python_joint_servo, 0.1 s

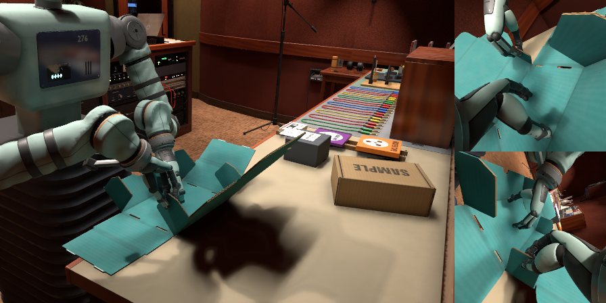R joints 39 44 -34 109 88 -77 -25, 477 -113 891, 35 0 -94, 1 100 0, 0, tips 11 34 104, 18 44 105, 3 43 105. L joints 26 12 -43 115 36 -104 63, 399 -8 835, 2 -1 -100, -90 43 -2, 66, tips 14 1 104, 18 -77 105, 4 -78 106. Torso joints 256. Base. Camera 910 -662 1278, -44 82 -36, 87 49 4
right.servo_j([0.689, 0.761, -0.596, 1.899, 1.532, -1.335, -0.429])
right.gripper.move(0.000)
right.move_thumb(0.011, 0.034, 0.104)
right.move_index(0.018, 0.044, 0.105)
right.move_middle(0.003, 0.043, 0.105)
left.servo_j([0.460, 0.208, -0.759, 2.008, 0.636, -1.812, 1.105])
left.gripper.move(0.066)
left.move_thumb(0.014, 0.001, 0.104)
left.move_index(0.018, -0.077, 0.105)
left.move_middle(0.004, -0.078, 0.106)
torso.move(0.256)
base.move(0.000, 0.000, 0.000)

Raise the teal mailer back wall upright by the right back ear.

right.servo_j([0.612, 0.756, -0.594, 1.954, 1.424, -1.283, -0.457])
right.move_thumb(0.015, 0.055, 0.094)
right.move_index(0.017, 0.032, 0.099)
right.move_middle(0.004, 0.035, 0.100)
left.servo_j([0.463, 0.212, -0.761, 1.980, 0.635, -1.791, 1.099])
left.gripper.move(0.062)
left.move_thumb(0.016, -0.006, 0.104)
left.move_index(0.018, -0.077, 0.106)
left.move_middle(0.002, -0.083, 0.107)
torso.move(0.255)
